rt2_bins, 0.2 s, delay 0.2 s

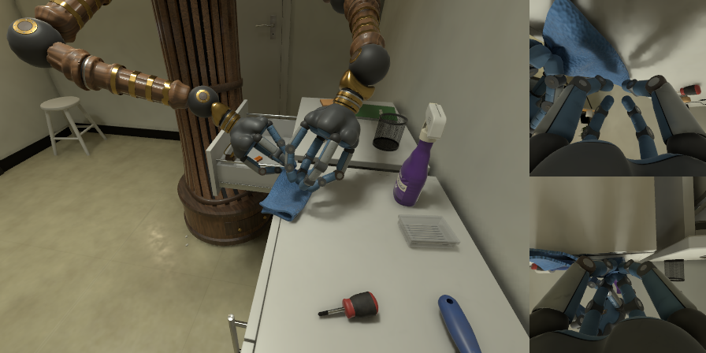R 734 -126 833, 67 51 -54, -10 78 62, 2, tips 0 -15 178, 10 4 178, -3 6 182, -14 0 179. L 846 -171 870, 6 -61 -79, 64 63 -44, 28, tips 0 24 179, 24 0 179, 0 -24 179, -24 0 179. Camera 1188 -504 1223, -67 45 -59, 56 83 -1

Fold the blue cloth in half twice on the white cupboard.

0 128 128 128 128 128 128 255 128 128 128 128 128 128 128 128 128 128 128 128 127 124 116 128 127 125 219 128 128 128 128 128 128 128 128 128 128 128 128
